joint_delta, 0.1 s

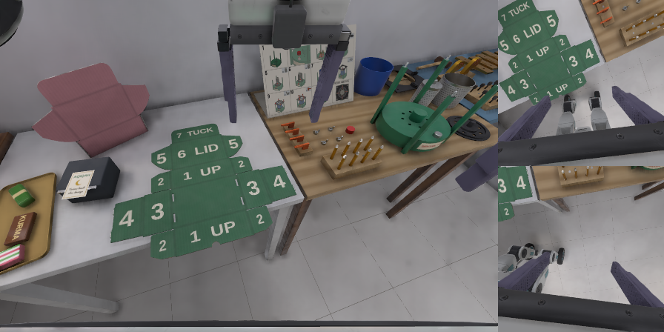R joints 10 126 -3 120 125 -81 22, 319 -395 314, 0 0 -100, 0 -100 0, 128. L joints 110 2 -84 74 -72 101 -105, 439 -43 345, 0 0 -100, 0 -100 0, 128. Torso joints 387. Base. Head 0 52. Camera 146 0 569, 62 0 -78, 0 -100 0

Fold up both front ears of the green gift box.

R504499497501499501500500 L501499500499500501500500 B500500550
